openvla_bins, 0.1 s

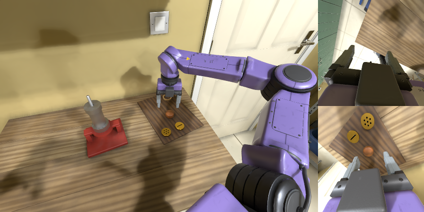R 41 -10 640, 0 72 69, -100 -2 2, 73. L -542 223 237, 0 72 70, 82 -40 41, 94. Base. Head -35 44. Camera 541, 0 -72 -70

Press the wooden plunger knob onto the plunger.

128 130 130 128 127 128 198 128 128 128 128 128 128 255 128 128 128 128 128
